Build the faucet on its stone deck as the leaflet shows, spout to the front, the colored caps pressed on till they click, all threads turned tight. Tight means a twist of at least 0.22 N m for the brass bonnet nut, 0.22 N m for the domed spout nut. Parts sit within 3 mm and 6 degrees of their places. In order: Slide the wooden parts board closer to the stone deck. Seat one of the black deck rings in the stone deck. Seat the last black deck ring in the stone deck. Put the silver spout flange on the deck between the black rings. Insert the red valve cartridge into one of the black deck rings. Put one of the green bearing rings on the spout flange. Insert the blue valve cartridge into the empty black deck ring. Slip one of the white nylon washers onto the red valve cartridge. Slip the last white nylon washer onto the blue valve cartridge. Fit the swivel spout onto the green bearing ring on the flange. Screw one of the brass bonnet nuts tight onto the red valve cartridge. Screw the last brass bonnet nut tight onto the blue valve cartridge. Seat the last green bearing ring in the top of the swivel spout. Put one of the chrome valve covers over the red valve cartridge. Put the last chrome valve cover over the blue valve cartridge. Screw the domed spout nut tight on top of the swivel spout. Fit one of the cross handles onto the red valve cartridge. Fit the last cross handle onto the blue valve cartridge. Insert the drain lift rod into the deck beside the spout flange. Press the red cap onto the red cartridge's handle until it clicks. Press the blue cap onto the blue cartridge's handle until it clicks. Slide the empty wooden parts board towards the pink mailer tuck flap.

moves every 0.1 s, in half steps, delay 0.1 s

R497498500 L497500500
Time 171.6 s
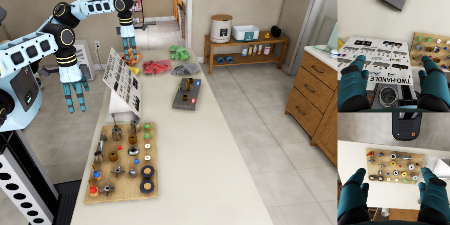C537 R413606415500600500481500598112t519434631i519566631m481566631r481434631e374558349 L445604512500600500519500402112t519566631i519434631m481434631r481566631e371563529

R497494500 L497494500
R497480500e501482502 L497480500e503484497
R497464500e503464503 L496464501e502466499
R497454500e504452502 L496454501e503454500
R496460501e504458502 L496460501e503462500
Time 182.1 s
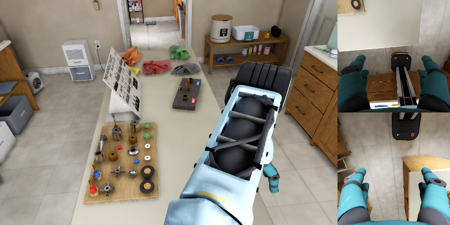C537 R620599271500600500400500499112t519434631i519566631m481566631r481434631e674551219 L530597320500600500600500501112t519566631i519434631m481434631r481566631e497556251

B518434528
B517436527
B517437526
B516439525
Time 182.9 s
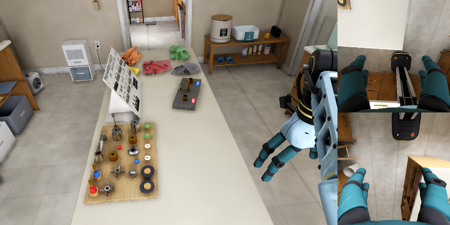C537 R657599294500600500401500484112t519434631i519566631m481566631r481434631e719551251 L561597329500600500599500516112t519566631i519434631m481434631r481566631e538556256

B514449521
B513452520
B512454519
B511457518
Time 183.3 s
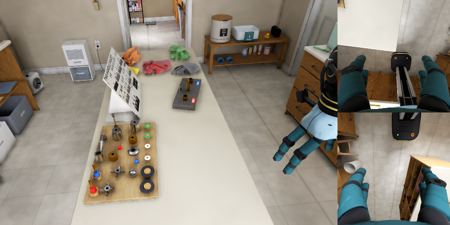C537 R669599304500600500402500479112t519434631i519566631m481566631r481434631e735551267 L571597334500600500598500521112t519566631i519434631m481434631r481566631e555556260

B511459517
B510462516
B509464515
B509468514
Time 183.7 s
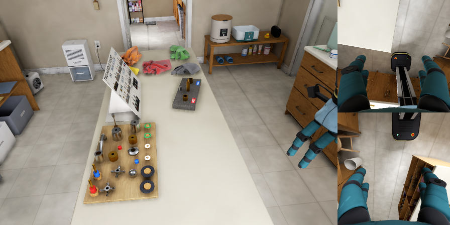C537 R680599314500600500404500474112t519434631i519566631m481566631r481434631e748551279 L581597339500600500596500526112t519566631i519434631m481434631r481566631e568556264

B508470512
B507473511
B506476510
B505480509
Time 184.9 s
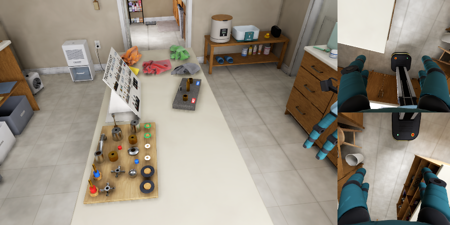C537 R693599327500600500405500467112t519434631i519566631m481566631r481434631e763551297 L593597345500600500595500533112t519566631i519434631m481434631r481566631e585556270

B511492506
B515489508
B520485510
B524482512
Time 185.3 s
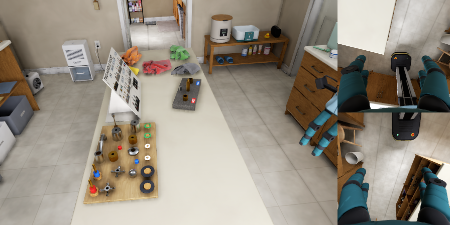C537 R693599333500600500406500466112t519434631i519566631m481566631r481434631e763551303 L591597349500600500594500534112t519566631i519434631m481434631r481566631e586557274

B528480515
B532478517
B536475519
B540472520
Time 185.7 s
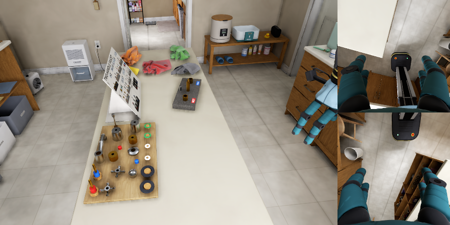C537 R692599348500600500408500462112t519434631i519566631m481566631r481434631e764551320 L591597360500600500592500538112t519566631i519434631m481434631r481566631e588556283

B543470522
B546468523
B549466525
B551464527
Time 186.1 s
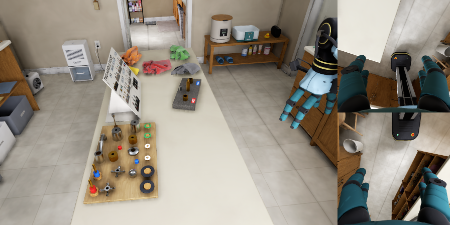C537 R690599370500600500410500456112t519434631i519566631m481566631r481434631e764551346 L588597376500600500590500544112t519566631i519434631m481434631r481566631e590556298

B554462528
B556460529
B559459530
B560459531
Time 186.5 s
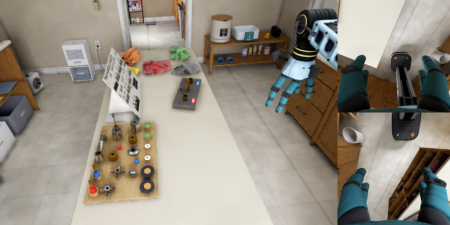C537 R686599398500600500414500448112t519434631i519566631m481566631r481434631e761551379 L583597394500600500586500552112t519566631i519434631m481434631r481566631e592556317

B562458532
B563457532
B564456533
B564456533
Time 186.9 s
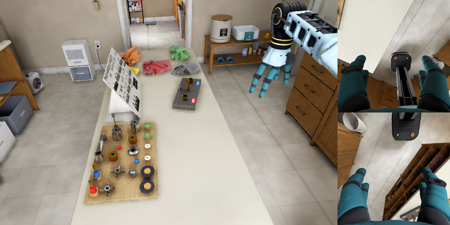C537 R677599428500600500419500441112t519434631i519566631m481566631r481434631e754551416 L576597416500600500581500559112t519566631i519434631m481434631r481566631e592556339

B564456533
B564456532
B563456532
B562456532
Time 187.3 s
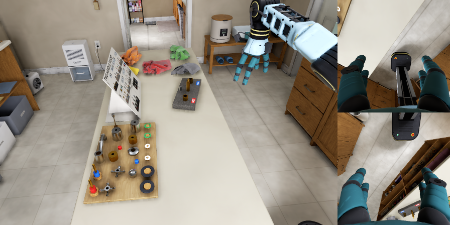C537 R666599459500600500425500433112t519434631i519566631m481566631r481434631e744551454 L566597437500600500575500567112t519566631i519434631m481434631r481566631e589556362

B561457532
B561459531
B559460530
B557461529
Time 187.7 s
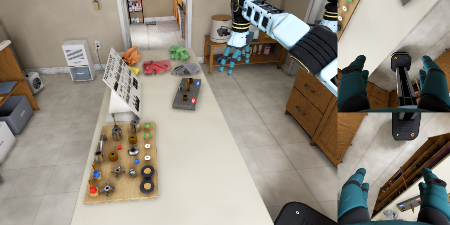C537 R655599484500600500431500428112t519434631i519566631m481566631r481434631e731551490 L557597454500600500569500572112t519566631i519434631m481434631r481566631e585556383

B554462528
B552464527
B549466525
B546468524
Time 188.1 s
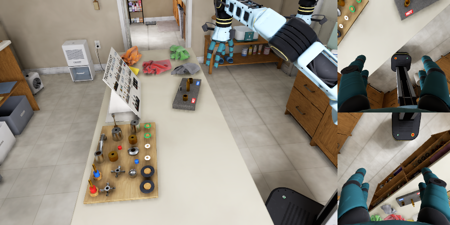C537 R639599511500600500438500422112t519434631i519566631m481566631r481434631e716551520 L544597472500600500562500578112t519566631i519434631m481434631r481566631e580556402

B542470522
B539472520
B536474518
B532477517
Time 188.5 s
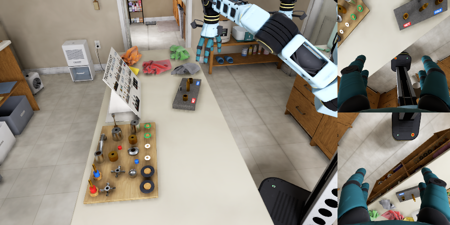C537 R628599526500600500442500418112t519434631i519566631m481566631r481434631e703551543 L536597482500600500558500582112t519566631i519434631m481434631r481566631e574556417

B528480515
B524483512
B520486510
B515489508
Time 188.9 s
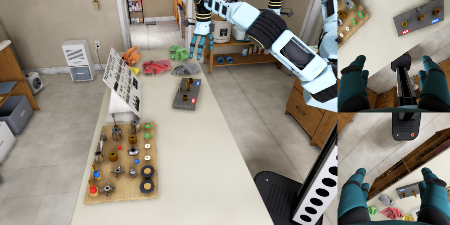C537 R619599538500600500446500416112t519434631i519566631m481566631r481434631e693551558 L529597490500600500554500584112t519566631i519434631m481434631r481566631e570556426

B511492506
B507495504
hold
hold
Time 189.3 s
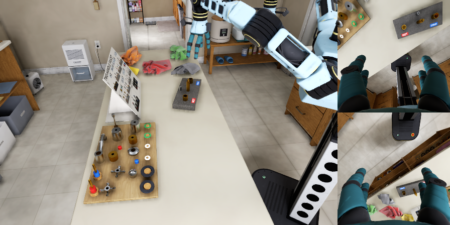C537 R615599543500600500448500415112t519434631i519566631m481566631r481434631e689551565 L526597493500600500552500585112t519566631i519434631m481434631r481566631e568556430

hold
hold
hold
hold
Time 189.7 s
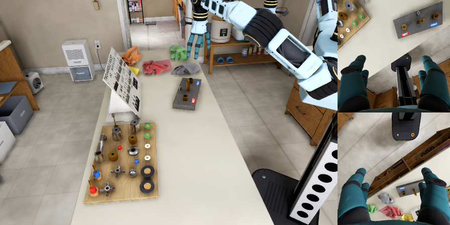C537 R615599543500600500448500415112t519434631i519566631m481566631r481434631e688551565 L526597493500600500552500585112t519566631i519434631m481434631r481566631e568556430

hold
hold
hold
B501500500
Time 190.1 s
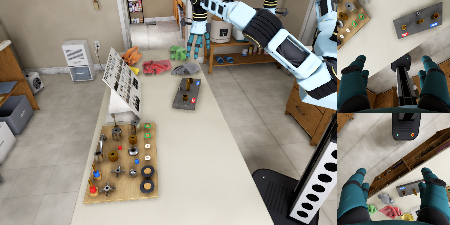C537 R615599543500600500448500415112t519434631i519566631m481566631r481434631e688551565 L526597493500600500552500585112t519566631i519434631m481434631r481566631e568556430

B508501501
B520502503
B533503505
B541504506
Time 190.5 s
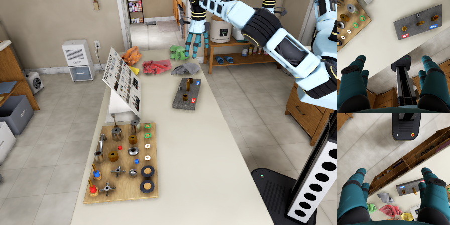C537 R611598544499600500448500414112t519434631i519566631m481566631r481434631e685551566 L522596494500600500552500585112t519566631i519434631m481434631r481566631e565556432

B546505507
B545505506
B539505506
B528503504
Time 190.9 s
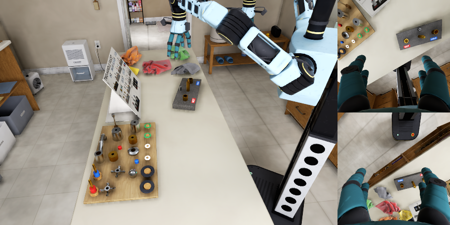C537 R590599552501600500450500414112t519434631i519566631m481566631r481434631e666551574 L502598500501600500550500586112t519566631i519434631m481434631r481566631e549557438

B515502502
hold
hold
hold
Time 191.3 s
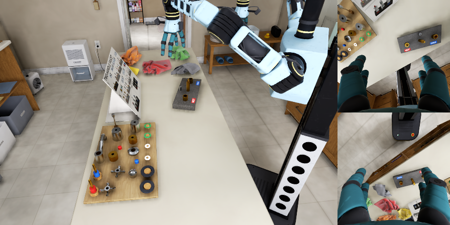C537 R585599554500600500450500413112t519434631i519566631m481566631r481434631e659551578 L497597501501600500550500587112t519566631i519434631m481434631r481566631e542556439

hold
hold
hold
hold
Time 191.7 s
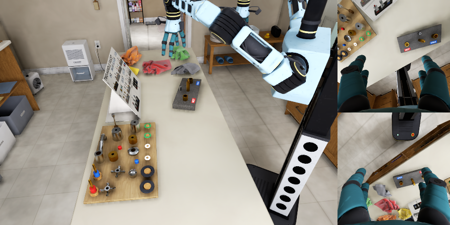C537 R586599554500600500450500413112t519434631i519566631m481566631r481434631e658551577 L498597501500600500550500587112t519566631i519434631m481434631r481566631e542556440

hold
hold
hold
hold
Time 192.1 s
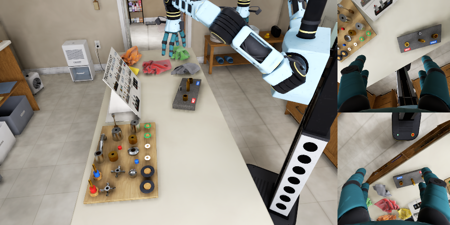C537 R586599553500600500450500413112t519434631i519566631m481566631r481434631e659551577 L498597501500600500550500587112t519566631i519434631m481434631r481566631e542556440

L499502496t500499500i500501500m500501500r500499500
L494514477500506500500t500488500i500512500m500512500r500488500
L489532452500514500500
L478554424500522500500t500489500i500511500m500511500r500489500e473520421
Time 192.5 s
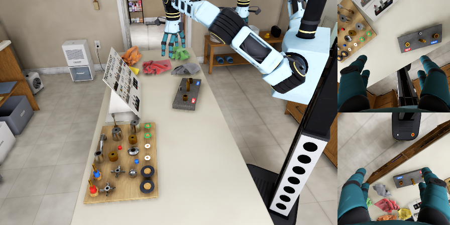C537 R586599554500600500450500413112t519434631i519566631m481566631r481434631e658551577 L497598500500600500551500586104t519560632i519440632m481440632r481561632e542556439

L469570401500528500500t500489500i500511500m500511500r500489500e467530402
L463582387500532500500t500489500i500511500m500511500r500489500e469538395
L461586382500536500500t500489500i500511500m500511500r500489500e477542394
L462588380500536500500t500489500i500511500m500511500r500489500e480550399
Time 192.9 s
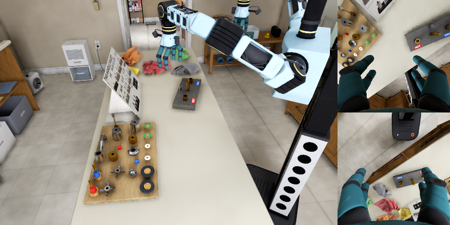C537 R586599553500600500450500413112t519434631i519566631m481566631r481434631e659551578 L492609485500600500563500577077t519546631i519453632m481453632r481548631e538560425

L462586380500536500500t500489500i500511500m500511500r500489500e484560404
L462588380500536500500t500489500i500511500m500511500r500489500e489560410
L461588379500536500500t500488500i500511500m500511500r500489500e496560417
L461588379500536500500t500495500i500512500m500512500r500488500e500564422
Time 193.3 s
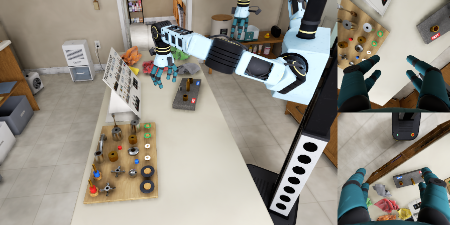C537 R586599553500600500450500413112t519434631i519566631m481566631r481434631e659551577 L486623466500600500577500563052t519533631i519465632m481465632r481535632e535568409

L462588380500536500500t500494500i500505500m500505500r500495500
L462588380498536501500i500506499m500506499r500494499
L462588380498536501500t500490498i500512497m500512497r500488497
L461588382498536501500t500498499i500503499m500503499r500498499
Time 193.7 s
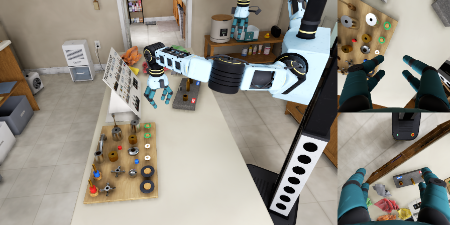C537 R586599553500600500450500413112t519434631i519566631m481566631r481434631e658551577 L479637447500600501588499547036t519525631i519473631m481473631r481527631e536578396

L461586382498536501500r500499500
L461586382498536501500t500503501i500497501m500497501r500503501
L462586380498534501500
L462588380498534501500
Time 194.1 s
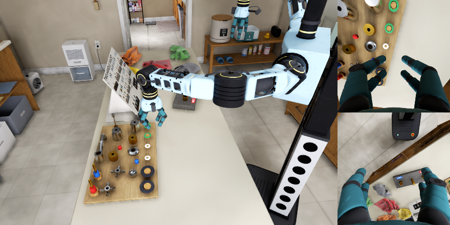C537 R586599553500600500450500413112t519434631i519566631m481566631r481434631e658551577 L473651429500600500596499528032t519524631i519476631m481476631r481524631e537585389

L463590385498534501500
L471592407498528501500
L482590435498520501500
L490572464500512503500
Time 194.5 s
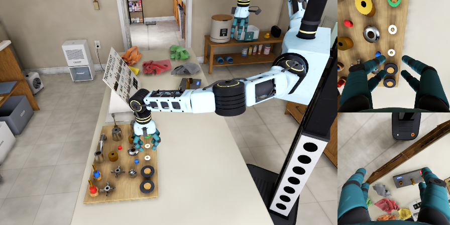C537 R586599553500600500450500413112t519434631i519566631m481566631r481434631e658551577 L468664413501600500599499513033t519524631i519475631m481476631r481524631e538592387

L496548485
L500524497
L503510500
L503504500500500500500
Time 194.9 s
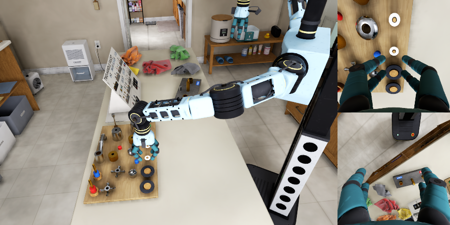C537 R586599553500600500450500413112t519434631i519566631m481566631r481434631e658551577 L466674408500600500600500508033t519524631i519475631m481475631r481524631e537595389

L503500500
hold
hold
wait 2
L504496502
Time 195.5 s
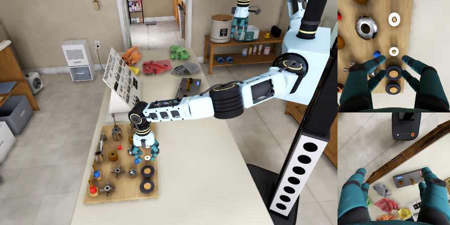C537 R586599553500600500450500413112t519434631i519566631m481566631r481434631e658551577 L466675408500600500600500508033t519524631i519475631m481475631r481524631e537596389

L506496500
hold
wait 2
L503502519
L501508536
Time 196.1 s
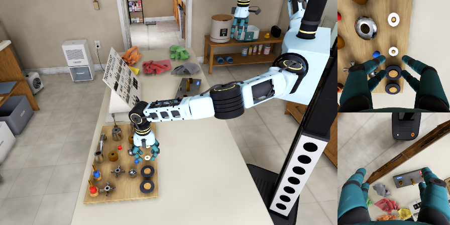C537 R586599553500600500450500413112t519434631i519566631m481566631r481434631e658551577 L466674408500600500600500508033t519524631i519475631m481475631r481524631e537596389

L500516552
L499522558
L500530547
L502536530
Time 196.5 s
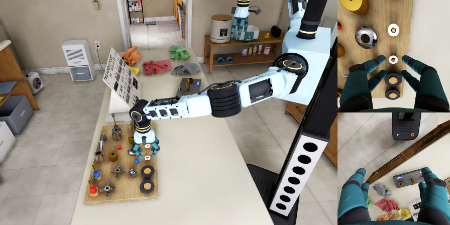C537 R586599553500600500450500413112t519434631i519566631m481566631r481434631e658551577 L466677415500600500600500508033t519524631i519475631m481475631r481524631e535596392

L502536514
L502532506
L503522503
hold
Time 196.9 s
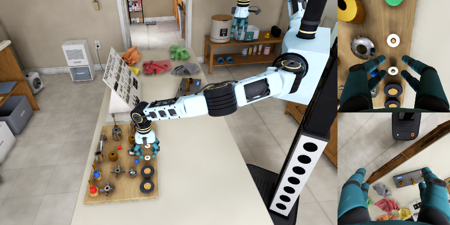C537 R586599553500600500450500413112t519434631i519566631m481566631r481434631e658551577 L466682418501600500600499508033t519524631i519475631m481475631r481524631e533599396

hold
Lt500494500i500505500m500505500r500495500
hold
Lt500494500i500505500m500505500
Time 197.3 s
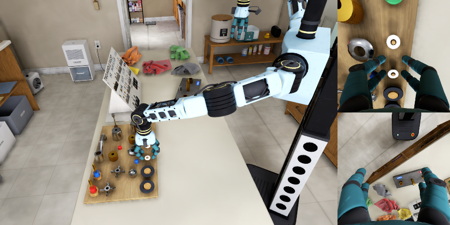C537 R586599553500600500450500413112t519434631i519566631m481566631r481434631e658551577 L466684419500600500600500508031t519523631i519476631m481476631r481524631e533600396

Lt500494500i500505500m500505500r500495500
Lt500494500i500505500m500505500r500495500
Lt500494500i500505500m500501500r500501500
Lt500494500i500505500m500499500r500501500
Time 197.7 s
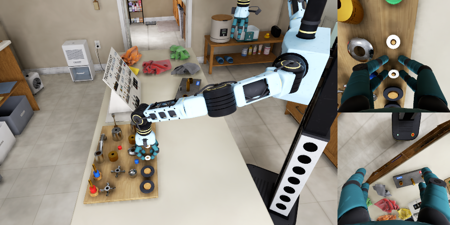C537 R586599553500600500450500413112t519434631i519566631m481566631r481434631e658551577 L466684419500600500600500508017t519515631i519482631m481481631r481519631e533600396

Lt500494500i500505500
Lt500494500i500505500
Lt500494500i500505500
Li500505500
